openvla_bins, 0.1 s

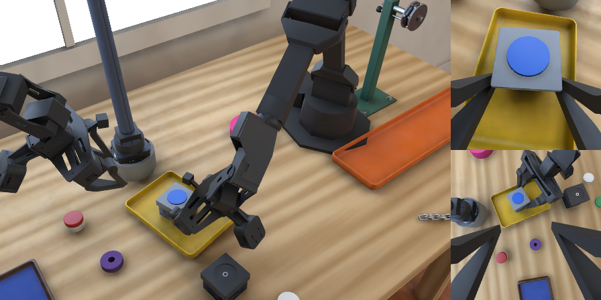R -178 31 708, 42 48 77, 48 60 -64, 65. L -75 119 873, -50 36 79, 57 -55 61, 66. Camera 699, 1 -74 -67

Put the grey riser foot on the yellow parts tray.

128 128 128 128 128 128 252 132 127 123 128 128 128 255
